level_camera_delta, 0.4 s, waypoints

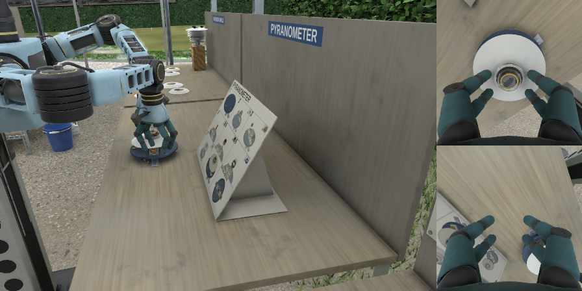R -194 376 854, -1 100 0, -92 -1 40, 45, tips 19 -31 131, 19 30 131, -19 31 131, -19 -32 131. L -253 394 1060, 0 100 1, -55 0 -84, 56, tips 19 36 131, 19 -36 131, -19 -36 131, -19 36 131. Base. Camera 498, -1 41 91, 100 3 0

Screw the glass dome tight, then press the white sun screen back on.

R500500500500500500501t500500500i500500500m500500500r500500500 L496393508500500500501t500501500i500499500m500499500r500500500
